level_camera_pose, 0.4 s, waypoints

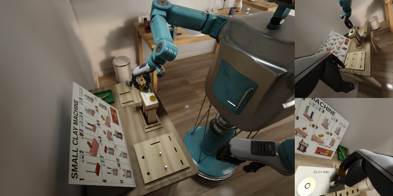R -42 473 529, 0 100 0, -96 0 29, 20, tips 14 28 124, 23 63 125, 7 63 126. L 221 414 145, 0 100 0, 90 0 -44, 35, tips 15 -12 125, 15 -81 126, 7 -43 74. Base. Camera 667, -2 72 69, 100 3 0
R490618382500600500404500529020t500500500i500500500m500500500 L555604286500600500590500456035t500500500i500500500m500500500 B500500500

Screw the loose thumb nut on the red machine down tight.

R490618382500600501469499595005t504515496i499494498m500491497 L555604286500600500590500456036
